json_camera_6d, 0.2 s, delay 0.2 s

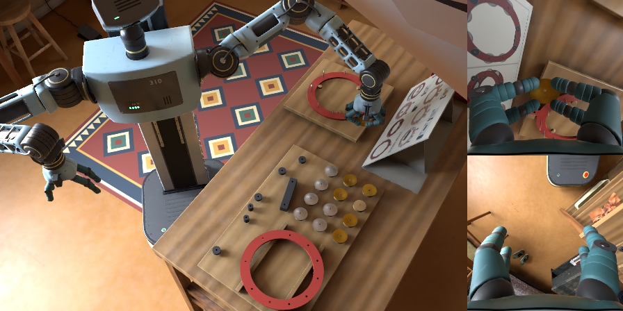R -453 93 1247, 7 58 81, 99 -16 3, 112, tips 19 -66 131, 19 66 131, -19 66 131, -19 -66 131. L 431 -108 1472, 7 59 80, -96 -18 22, 13, tips 19 15 109, 19 -15 109, -19 -15 109, -19 15 109. Base. Camera 1248, -7 -58 -81
{"right": {"position": [-0.453, 0.093, 1.247], "rotation": [-0.150, -0.798, 0.583, 0.986, -0.164, 0.030], "gripper": 0.112, "thumb": [0.019, -0.066, 0.131], "index": [0.019, 0.066, 0.131], "middle": [-0.019, 0.066, 0.131], "ring": [-0.019, -0.066, 0.131]}, "left": {"position": [0.431, -0.108, 1.472], "rotation": [-0.277, 0.786, -0.552, -0.958, -0.182, 0.221], "gripper": 0.013, "thumb": [0.019, 0.015, 0.109], "index": [0.019, -0.015, 0.109], "middle": [-0.019, -0.015, 0.109], "ring": [-0.019, 0.015, 0.109]}, "base": [0.000, 0.000, 0.000]}

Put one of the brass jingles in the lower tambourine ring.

{"right": {"position": [-0.453, 0.093, 1.247], "rotation": [-0.150, -0.798, 0.583, 0.986, -0.163, 0.031], "gripper": 0.112, "thumb": [0.019, -0.066, 0.131], "index": [0.019, 0.066, 0.131], "middle": [-0.019, 0.066, 0.131], "ring": [-0.019, -0.066, 0.131]}, "left": {"position": [0.471, -0.198, 1.537], "rotation": [-0.284, 0.790, -0.544, -0.956, -0.191, 0.221], "gripper": 0.000, "thumb": [0.019, 0.012, 0.108], "index": [0.019, -0.011, 0.107], "middle": [-0.019, -0.012, 0.107], "ring": [-0.019, 0.012, 0.107]}, "base": [0.000, 0.000, 0.000]}
